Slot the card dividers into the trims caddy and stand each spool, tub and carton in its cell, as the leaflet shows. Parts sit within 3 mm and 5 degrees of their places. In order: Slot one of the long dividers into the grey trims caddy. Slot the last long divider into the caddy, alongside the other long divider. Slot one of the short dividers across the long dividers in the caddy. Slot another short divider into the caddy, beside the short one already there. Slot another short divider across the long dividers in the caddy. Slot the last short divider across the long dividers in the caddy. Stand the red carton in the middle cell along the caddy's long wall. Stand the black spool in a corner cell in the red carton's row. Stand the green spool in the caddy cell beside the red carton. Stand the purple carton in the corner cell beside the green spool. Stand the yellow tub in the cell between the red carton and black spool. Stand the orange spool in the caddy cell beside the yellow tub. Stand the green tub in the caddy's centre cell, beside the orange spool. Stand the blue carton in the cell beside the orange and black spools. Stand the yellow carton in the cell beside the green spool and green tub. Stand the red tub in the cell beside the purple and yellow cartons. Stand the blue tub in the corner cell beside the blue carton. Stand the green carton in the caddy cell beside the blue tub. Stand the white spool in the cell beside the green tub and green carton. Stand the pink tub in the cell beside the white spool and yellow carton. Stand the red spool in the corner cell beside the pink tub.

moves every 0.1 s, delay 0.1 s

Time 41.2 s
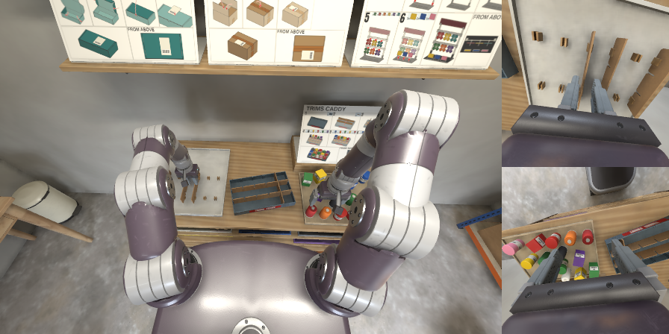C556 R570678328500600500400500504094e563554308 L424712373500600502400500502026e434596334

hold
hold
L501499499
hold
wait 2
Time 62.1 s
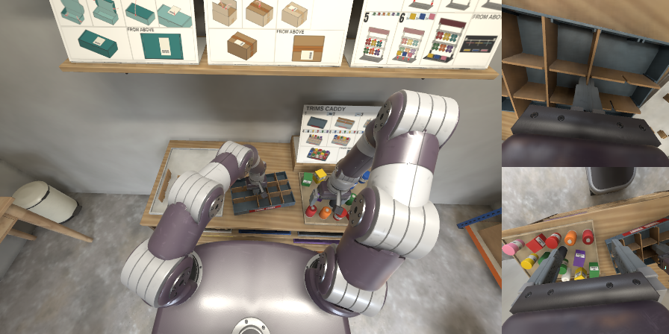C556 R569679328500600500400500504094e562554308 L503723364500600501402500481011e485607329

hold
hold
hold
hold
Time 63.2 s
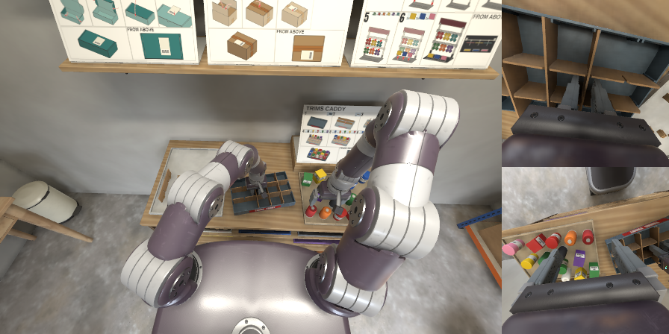C556 R569679328500600500400500504094e562554308 L503721364500600502402500481026e485605328

L496475499
L488478500
L478487501
L466494502499502500500
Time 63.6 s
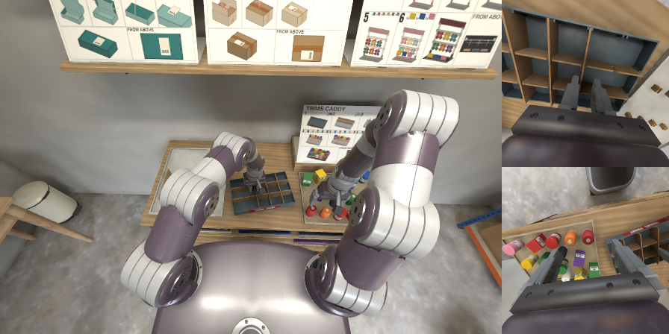C556 R569679328500600500400500504094e562554308 L498713364500600502402500481026e482597329

Re500500500 L456498503e474491511
L449499503500503500500
L445499503500503500500
L444499503500503500500
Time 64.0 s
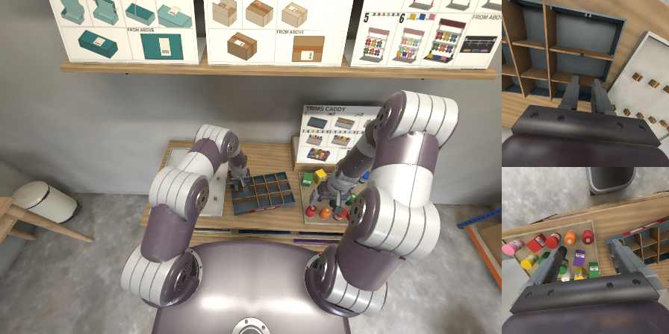C556 R569679328500600500400500504094e562554308 L481713365500600502401501485026e473594332

L445499503500503501500
L445500503500503501500
L445499504
L445499504500502501500
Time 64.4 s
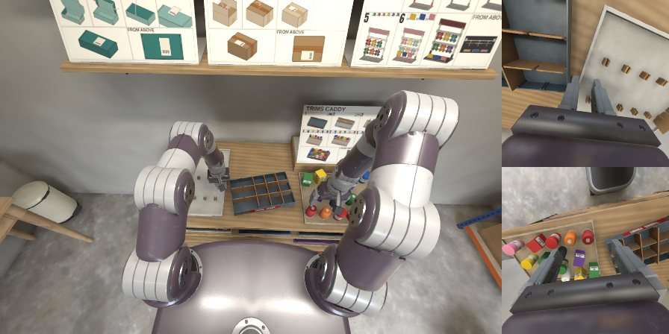C556 R569679328500600500400500504094e562554308 L455713368501600502401501489026e454593335

L444499505500503501500
L444500504500503500500
L445500504500503500500
L444499504501503501500
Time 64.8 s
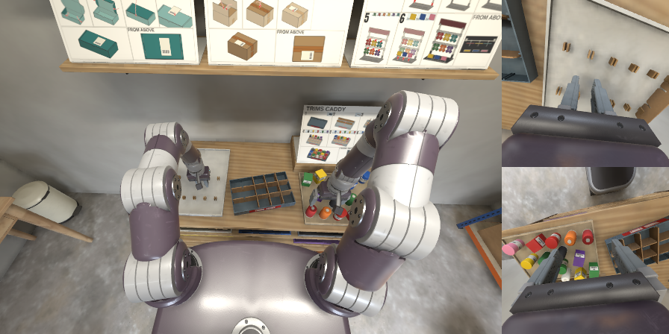C556 R569679328500600500400500504094e562554308 L435713369501600501400501493026e442594335

L445499504501503501500
L445499504500503501500
L445499505500502501500
L445499505500502501500
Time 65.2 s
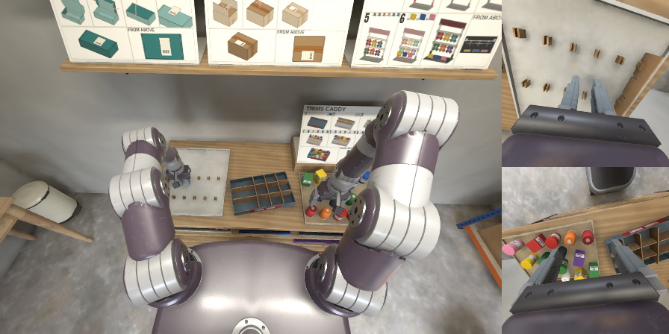C556 R570679328500600500400500504094e563554308 L409712371501600502400501497026e424599332

L445499504501503501500
L450499504501503501500
L458499503500502501500
L470499502
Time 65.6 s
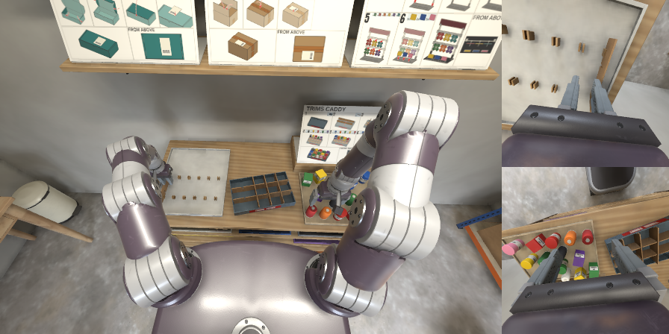C556 R570679328500600500400500504094e563554308 L389712373501600502400501501026e413606329

L482499501
L492499501
hold
hold
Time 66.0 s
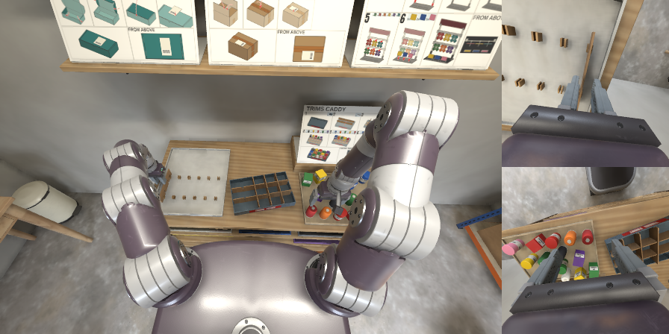C556 R570679328500600500400500504094e563554308 L384713373500600502400500501026e411609328

hold
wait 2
L502498499
hold
L502499500
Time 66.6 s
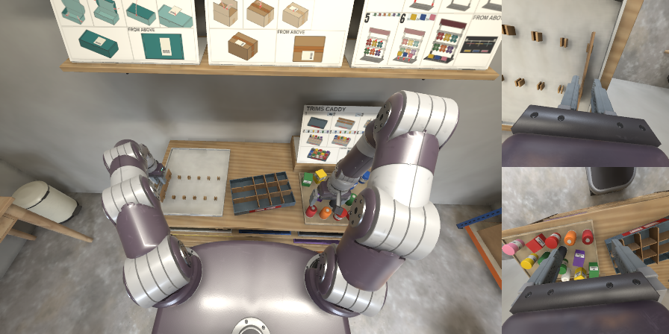C556 R570679328500600500400500504094e563554308 L384712373500600502400500501026e411608328

hold
L501499499
hold
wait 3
L500504499500501500500
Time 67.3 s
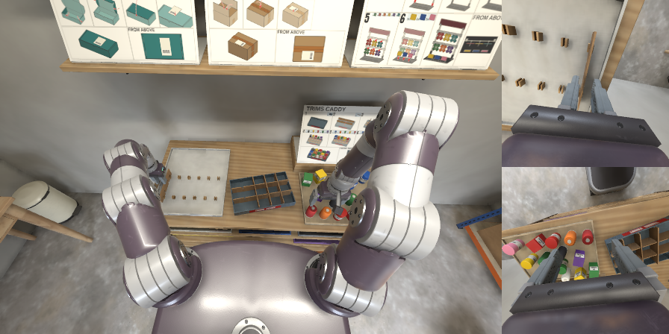C556 R570679328500600500400500504094e563554308 L384713374500600502400500501026e411608328

L501509499
L501517499
L501521500
L501519499501501500500
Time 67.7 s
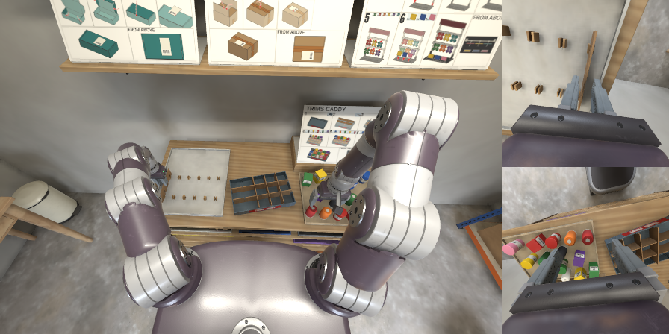C556 R570679328500600500400500504094e563554308 L384719374500600501400500502026e411616328

L501512500
L501505499
L501501499
hold
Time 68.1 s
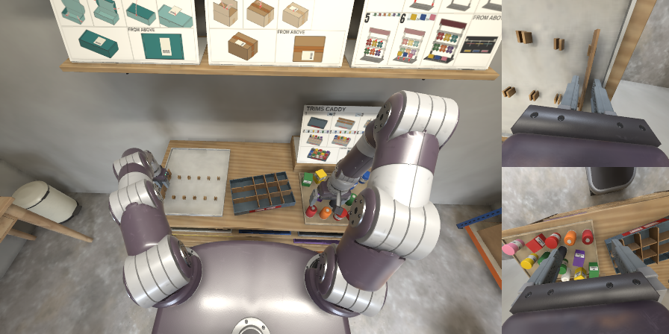C556 R570679328500600500400500504094e563554308 L384723374501600502400500503026e411619328

L500499499500500501474
hold
hold
L501499499
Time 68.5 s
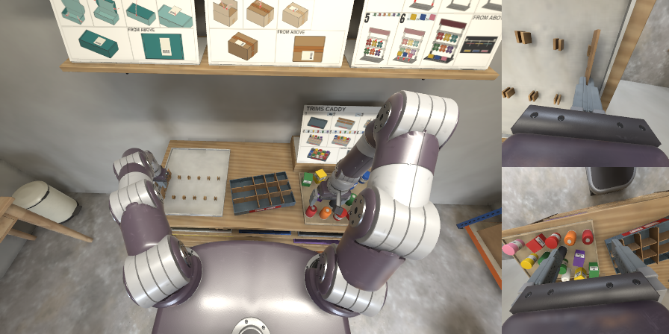C556 R570679328500600500400500504094e563554308 L384723374500600502400500503002e411619328

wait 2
L501493499
L501486499
L500474499
L501466498
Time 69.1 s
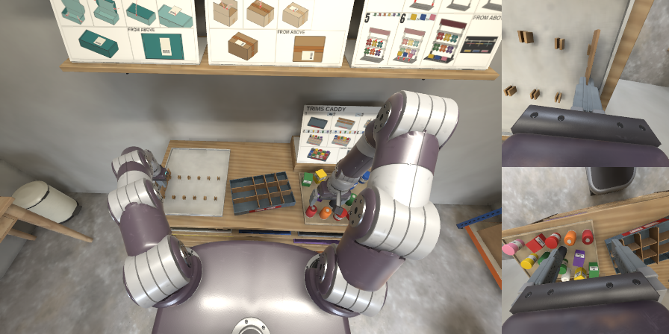C556 R570679328500600500400500504094e563554308 L384719374499600502400499503002e411613328

L503466498
L508472498
L518483497500499499500
L529492496500498499500
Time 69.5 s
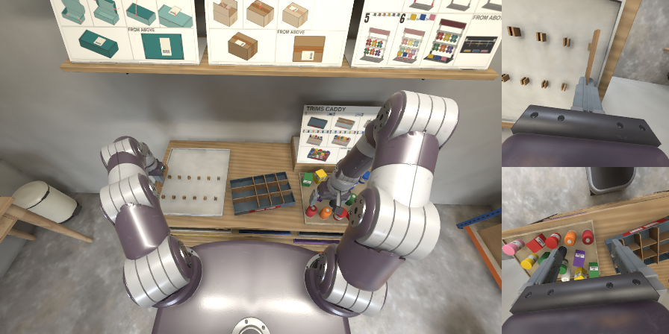C556 R570679328500600500400500504094e563554308 L386707374499600503400499503002e413601329

L542497493500498500500
L552498492501497500500
L557499491501497500500
L558499491501497499500
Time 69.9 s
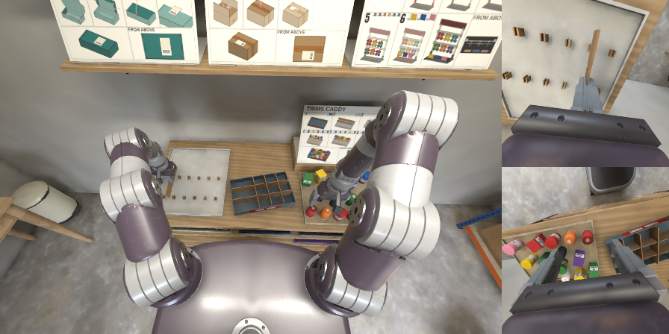C556 R570679328500600499400500504094e563554308 L402706372499600504400499500002e420594330

L558499491501496499500
L558499491501496499500
L557500492501497499500
L558500492501497499500
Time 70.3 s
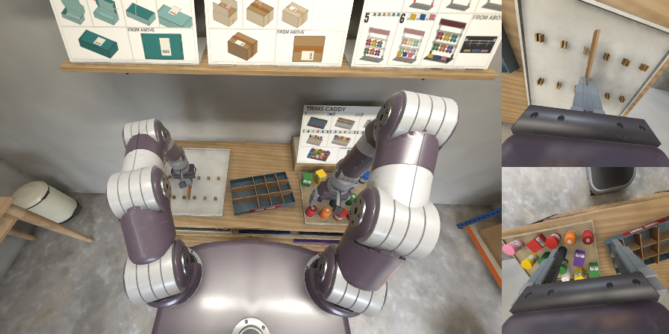C556 R570679328500600500400500504094e563554308 L428706368499600505400499494002e438588332

L557500491501497499500
L558499492501497500500
L557500491501496500500
L557500492501496499500
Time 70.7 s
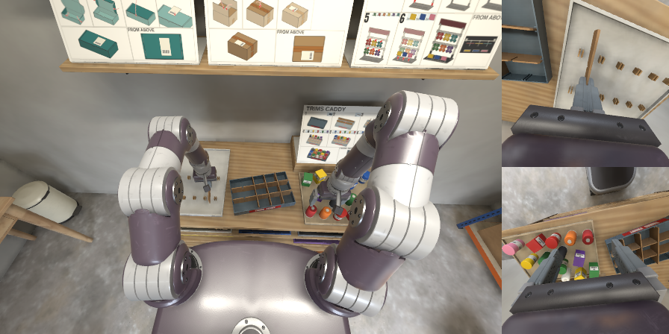C556 R569679328500600500400500504094e562554308 L452707365498600507401499489002e455586331

L557500492501497499500
L556500492501497499500
L552500493501497499500
L545500494501497499500
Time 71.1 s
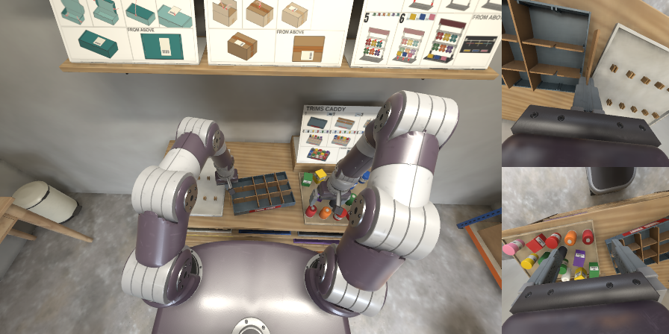C556 R569679328500600500400500504094e562554308 L476707362498600508401499484002e471586328

L533500495
L520500496
L509499499
hold
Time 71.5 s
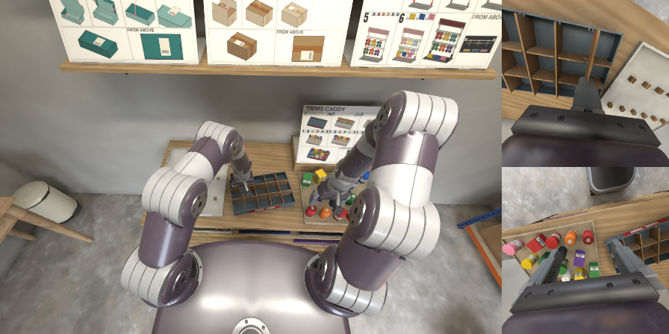C556 R569679328500600500400500504094e562554308 L488707361498600508402500482002e477587327

hold
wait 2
L499499499
L498499499
hold
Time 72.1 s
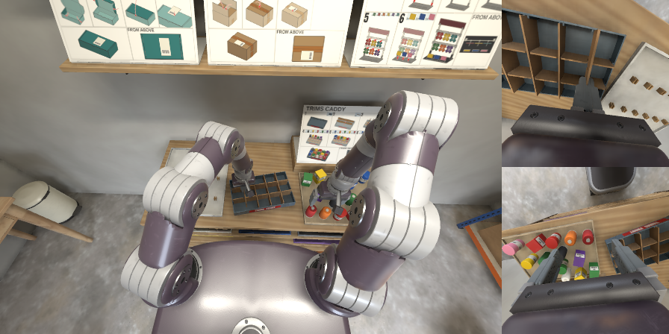C556 R569679328500600500400500504094e562554308 L488707361499600508402500482002e477587327

hold
hold
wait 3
L499504500501499500500
L498508500
